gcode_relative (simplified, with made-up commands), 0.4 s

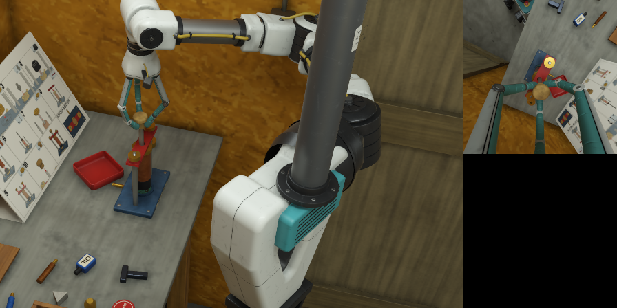R 557 -235 1054, 0 0 -100, 90 44 0, 17, tips 0 -12 198, 13 7 199, -16 9 199. Base. Camera -365 636 2078, 45 -60 -66, -76 -65 8

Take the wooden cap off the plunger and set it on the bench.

G91 G1 X0.5 Y0.3 Z32.3 A0.0 B0.0 C0.0 S2.4
